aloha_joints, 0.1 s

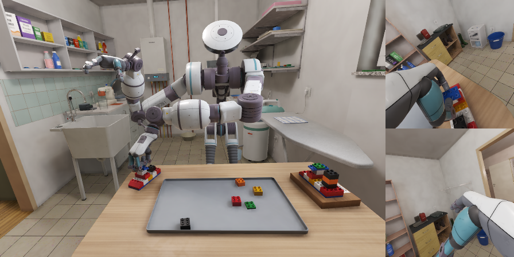R joints 22 59 46 136 -139 78 -99, 564 -546 496, 82 20 -54, 45 -80 39, 119, tips 21 -14 152, 30 130 154, 6 130 155. L joints 99 -8 -91 79 41 -75 75, 666 -391 67, -2 -3 -100, -95 31 1, 9, tips 23 -36 132, 27 -77 134, 9 -54 88. Torso joints 468. Camera 1380 -53 482, -95 -12 -29, -11 99 -5
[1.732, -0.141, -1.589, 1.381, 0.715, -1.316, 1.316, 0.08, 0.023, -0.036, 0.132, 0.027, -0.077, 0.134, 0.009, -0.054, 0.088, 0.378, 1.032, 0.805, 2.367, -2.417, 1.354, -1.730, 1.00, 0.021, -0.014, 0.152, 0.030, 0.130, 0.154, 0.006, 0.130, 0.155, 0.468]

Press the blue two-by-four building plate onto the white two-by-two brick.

[1.727, -0.143, -1.608, 1.368, 0.715, -1.296, 1.323, 0.00, 0.024, -0.039, 0.132, 0.027, -0.072, 0.133, 0.009, -0.054, 0.088, 0.378, 1.033, 0.800, 2.360, -2.419, 1.349, -1.731, 1.00, 0.021, -0.014, 0.152, 0.030, 0.130, 0.154, 0.006, 0.130, 0.155, 0.468]
